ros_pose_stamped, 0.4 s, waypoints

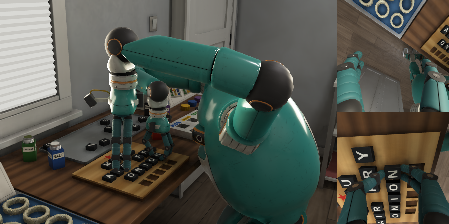R 300 -35 36, 0 1 -100, -87 50 1, 31, tips 0 -25 145, 12 24 146, -12 24 146. L 372 403 258, 0 0 -100, 0 -100 0, 126, tips 0 75 145, 12 -74 147, -12 -74 147. Base. Camera 293 1153 606, -2 -95 -32, -100 2 2
right_pose: {position: {x: 0.2999, y: -0.0352, z: 0.0362}, orientation: {x: 0.501, y: -0.866, z: -0.003, w: 0.000}}
right_gripper: {position: 0.0314}
right_thumb: {thumb_x: 0.0000, thumb_y: -0.0246, thumb_z: 0.1451}
right_index: {index_x: 0.0115, index_y: 0.0239, index_z: 0.1463}
right_middle: {middle_x: -0.0115, middle_y: 0.0238, middle_z: 0.1464}
left_pose: {position: {x: 0.3718, y: 0.4025, z: 0.2576}, orientation: {x: 1.000, y: 0.000, z: 0.000, w: 0.001}}
left_gripper: {position: 0.1261}
left_thumb: {thumb_x: 0.0000, thumb_y: 0.0751, thumb_z: 0.1454}
left_index: {index_x: 0.0115, index_y: -0.0741, index_z: 0.1465}
left_middle: {middle_x: -0.0115, middle_y: -0.0741, middle_z: 0.1465}
base: {forward: 0.0000, left: 0.0000, turn_left: 0.000}

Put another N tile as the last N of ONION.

right_pose: {position: {x: 0.2998, y: -0.0353, z: 0.0358}, orientation: {x: 0.501, y: -0.866, z: -0.003, w: 0.000}}
right_gripper: {position: 0.0363}
right_thumb: {thumb_x: 0.0000, thumb_y: -0.0277, thumb_z: 0.1454}
right_index: {index_x: 0.0115, index_y: 0.0270, index_z: 0.1466}
right_middle: {middle_x: -0.0115, middle_y: 0.0269, middle_z: 0.1468}
